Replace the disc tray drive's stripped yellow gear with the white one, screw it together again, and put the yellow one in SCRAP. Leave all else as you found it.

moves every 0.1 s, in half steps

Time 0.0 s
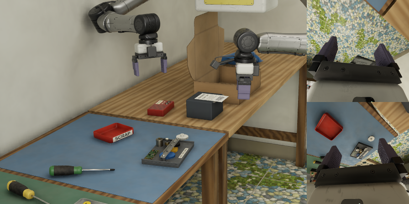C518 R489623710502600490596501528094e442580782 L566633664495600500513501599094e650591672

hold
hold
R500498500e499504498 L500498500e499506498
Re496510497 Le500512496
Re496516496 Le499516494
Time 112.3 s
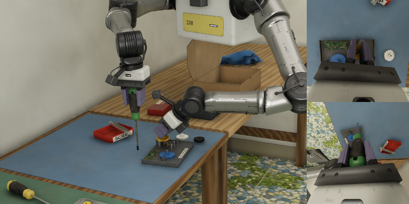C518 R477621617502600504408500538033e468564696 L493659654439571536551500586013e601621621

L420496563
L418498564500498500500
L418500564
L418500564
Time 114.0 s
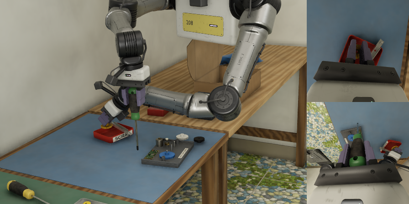C518 R477621617502600504408500538033e468564696 L444661691439571535550500587013e549635648

L500502500
L498504501
L498514501
L498524501
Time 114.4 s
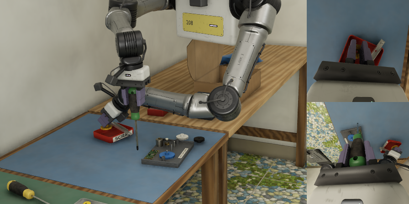C518 R477621617502600504408500538033e468564696 L443663691439571535550500587013e549635648

L500534500
L500536500
L500530500
L500522500
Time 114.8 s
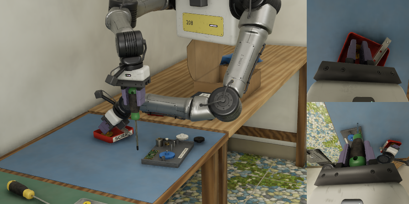C518 R477621617502600504408500538033e468564696 L443669691439571535550500587013e550636650

L499512498
hold
hold
hold
L500500500498500501510
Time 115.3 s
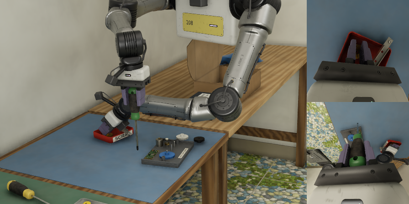C518 R477621617502600504408500538033e468564696 L443670691439571535550500587013e550636650

L500500500498500501508
hold
hold
hold
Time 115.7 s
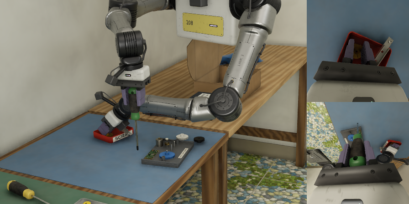C518 R477621617502600504408500538033e468564696 L443670691438571535550500587021e550637650

hold
L500496500
L500488500
L500478500
L499470498
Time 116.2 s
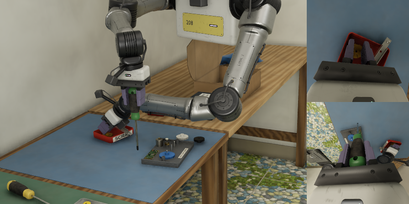C518 R477621617502600504408500538033e468564696 L443668691438571535550500587021e550636650

L505468497500500500508
L519474497
L540480495
L564484490
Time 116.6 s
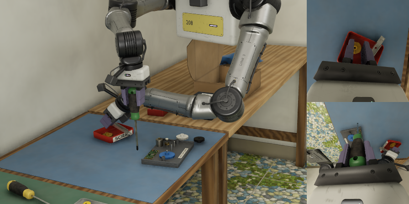C518 R477621617502600504408500538033e468564696 L447662690438571535550500587021e553636647

L582488485
L593494484
L598498486502500499500
L600500485
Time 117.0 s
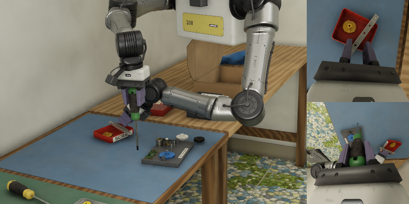C518 R477621617502600504408500538033e468564696 L466661688438571535549500587029e570638641

L599502483
L599502483
L600500485e596480472
L600500485e596474472
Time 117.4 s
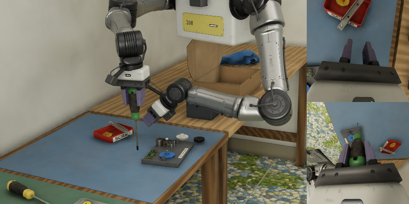C518 R477621617502600504408500538033e468564696 L488660685438571535549500587029e590636635

L597504484e596470476
L593506484
L579510487
L560514490
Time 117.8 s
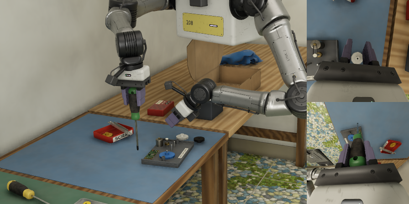C518 R477621617502600504408500538033e468564696 L507662682438571535549500587029e610629631

L535512494
L514508497
L502506499
hold
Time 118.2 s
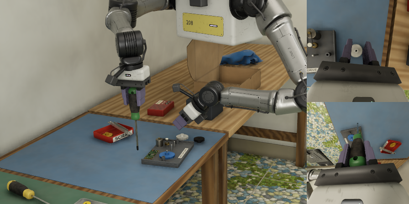C518 R477621617502600504408500538033e468564696 L512664681438571535549500587029e615627631

hold
hold
L501500502
L501502502
L501510502
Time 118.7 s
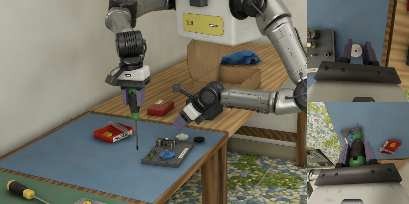C518 R477621617502600504408500538033e468564696 L512664681439571535549500587029e615627631

L501518502
L499526503
L498530501
L499526498
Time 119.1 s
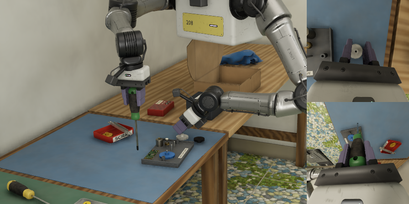C518 R477621617502600504408500538033e468564696 L512669681439571535549500587029e615628633

L501518497
L502510499
hold
hold
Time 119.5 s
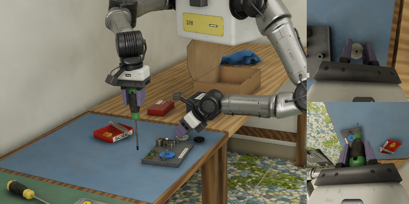C518 R477621617502600504408500538033e468564696 L512671681439571535549500587029e615629633

L500500500500500500480
hold
hold
hold
hold
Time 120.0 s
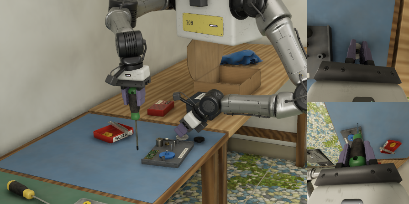C518 R477621617502600504408500538033e468564696 L512671681438571535550500587013e615629633

hold
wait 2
L500492500
L499484498
L496474493500496500500
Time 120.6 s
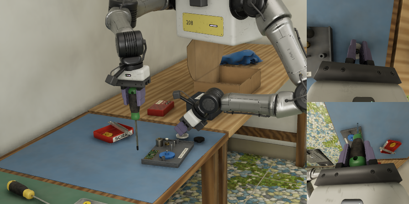C518 R477621617502600504408500538033e468564696 L512669681439571535549500587013e615628633

L494466483500494500500
L488460463500490500500e498482479
L480456443500486500500e496476471
L474466421500484500500e494474470
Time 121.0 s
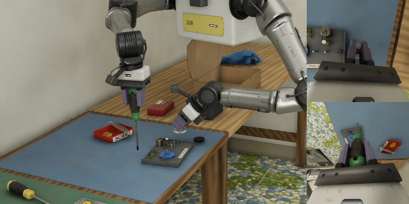C518 R477621617502600504408500538033e468564696 L509661672436571530542500591013e615625629

L469482408500482500500e494472471
L468496402500482500500e494474474
L469502404498484501500e491480478
L475508423498488501500e492488484
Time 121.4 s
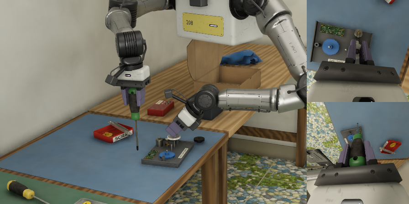C518 R477621617502600504408500538033e468564696 L503660652433571522531500595013e613620624

L482510446500490500500e493494490
L490510471500494500500
L497508490
hold
